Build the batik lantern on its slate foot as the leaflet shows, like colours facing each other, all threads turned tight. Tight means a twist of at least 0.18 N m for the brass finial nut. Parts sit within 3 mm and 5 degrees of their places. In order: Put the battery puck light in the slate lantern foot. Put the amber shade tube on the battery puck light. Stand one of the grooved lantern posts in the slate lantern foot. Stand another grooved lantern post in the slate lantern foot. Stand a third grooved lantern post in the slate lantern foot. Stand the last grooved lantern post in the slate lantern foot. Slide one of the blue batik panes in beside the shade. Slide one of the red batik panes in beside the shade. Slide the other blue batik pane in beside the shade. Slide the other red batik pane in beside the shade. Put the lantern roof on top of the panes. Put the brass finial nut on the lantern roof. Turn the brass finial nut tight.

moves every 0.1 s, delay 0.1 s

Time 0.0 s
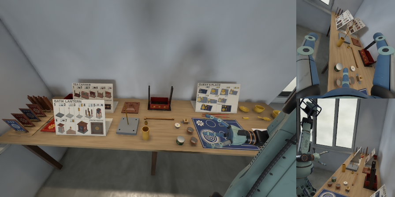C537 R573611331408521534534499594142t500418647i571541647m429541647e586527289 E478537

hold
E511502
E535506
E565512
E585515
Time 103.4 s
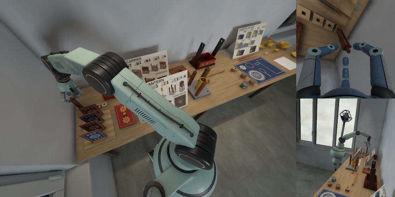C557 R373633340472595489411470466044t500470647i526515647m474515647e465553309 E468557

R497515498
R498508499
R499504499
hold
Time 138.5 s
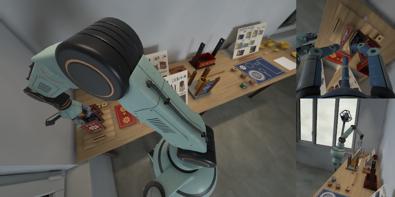C557 R406630303501600496463504593036t500474646i522513646m477513646e479525288 E468557

R498509499500500500500
hold
hold
R500500500
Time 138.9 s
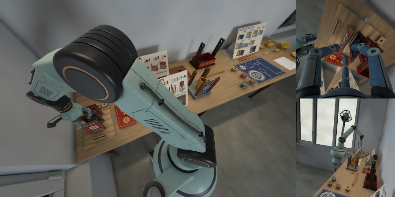C557 R405634303502600496463505593036t500474646i522513646m477513646e476527288 E468557

hold
R500501500
R501504501
R502509501499499500500
R502516501
R502521501499500499500
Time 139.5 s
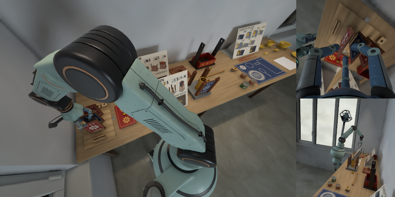C557 R405636303501600495462505593036t500474646i522513646m477513646e475528289 E468557

R502521500
R501518499
R501512499
R500507499
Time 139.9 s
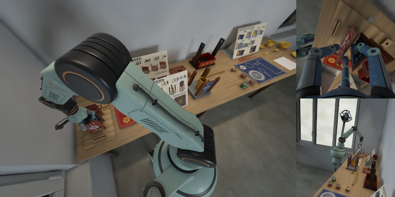C557 R406645303502600494463506593036t500474646i522513646m477513646e472532290 E468557

R500503500
hold
hold
hold
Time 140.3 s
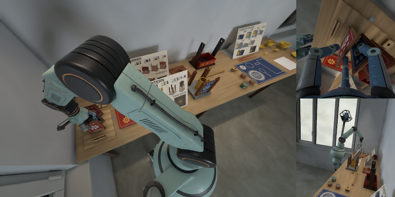C557 R406646303502600494463506593036t500474646i522513646m477513646e472532290 E468557

Rt500505500i496498500m504498500
hold
Rt500505500i496498500m504498500
Rt500505500i496498500m504498500
Rt500505500i496498500m504498500
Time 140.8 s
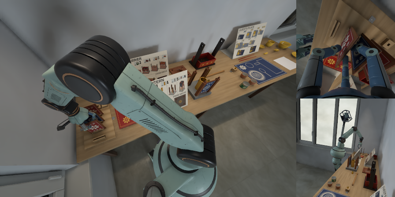C557 R406646303502600494463506593026t500479646i518511646m481511646e472532290 E468557

Rt500505500i496498500m504498500
Rt500505500i496497500m504498500
Rt500505500i496497500m504498500
Rt500505500i496497500m504498500
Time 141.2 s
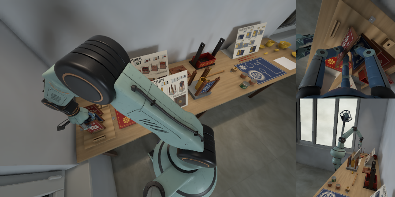C557 R406646303502600494463506593015t500486646i514508647m486508647e472532290 E468557

Rt500505500i495498500m504498500
Rt500499500i499500500m504497500
Rt500499500m505497500
Rm505497499
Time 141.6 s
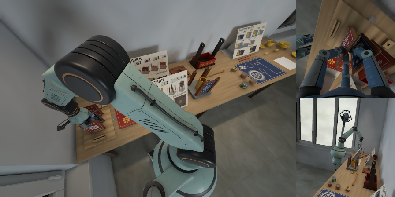C557 R406646303502600494463506593009t500488647i511507647m490507647e472532290 E468557

Rt500502499i499499499m501499499
Rt500506497i494496497m504497497
Rt500509495i490494494m508494494
Rt500511495i488493494m511492493
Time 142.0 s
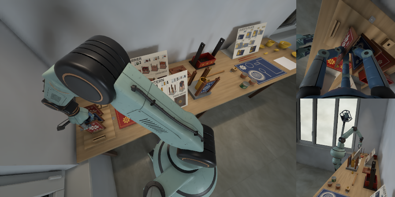C557 R406646303502600494463506593003t500489646i507506645m493505646e472532290 E468557

Ri492493495
Rm509492494
Rt500510495m508492494
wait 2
R500494500
R500487500
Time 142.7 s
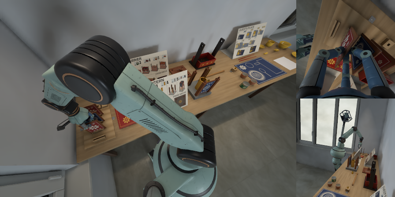C557 R406646303502600494463506593002t500489646i506505645m494505645e472532290 E468557

R500477500i494493496m507491495
R500470501
R500472501
R499478501
